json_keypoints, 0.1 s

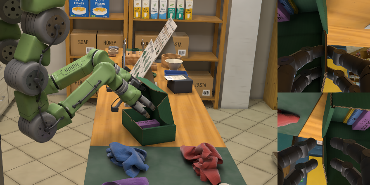R 496 -140 999, 73 -3 -68, 0 100 -4, 20, tips 18 -18 147, 18 17 146, -18 18 147, -18 -18 146. L 601 87 993, 76 -19 -63, 27 96 3, 0, tips 18 8 145, 18 -4 145, -18 -8 145, -18 5 145. Base. Camera -312 -1418 1592, 49 81 -33, 86 -50 3
{"right": {"points": [408.0, -136.9, 1081.2, 495.7, -159.9, 1000.2, 495.5, -120.3, 998.5], "thumb": [18.2, -18.2, 146.9], "index": [18.4, 17.4, 146.4], "middle": [-18.4, 17.9, 147.0], "ring": [-18.4, -17.8, 146.2]}, "left": {"points": [510.2, 109.2, 1068.1, 603.8, 96.3, 993.4, 598.4, 77.0, 992.7], "thumb": [18.2, 7.6, 145.1], "index": [18.4, -4.5, 144.9], "middle": [-18.4, -7.7, 144.9], "ring": [-18.4, 4.5, 145.0]}, "base": [0.0, 0.0, 0.000]}

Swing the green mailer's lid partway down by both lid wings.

{"right": {"points": [416.5, -133.1, 1051.8, 510.0, -156.2, 977.4, 509.9, -116.0, 975.6], "index": [18.4, 17.5, 146.0], "middle": [-18.4, 18.2, 147.1], "ring": [-18.4, -17.7, 146.3]}, "left": {"points": [510.5, 109.3, 1067.9, 604.1, 96.4, 993.3, 598.8, 77.1, 992.7], "thumb": [18.3, -19.7, 127.0], "index": [18.4, 33.2, 115.5], "middle": [-18.4, 30.8, 116.8], "ring": [-18.4, -33.0, 115.6]}}
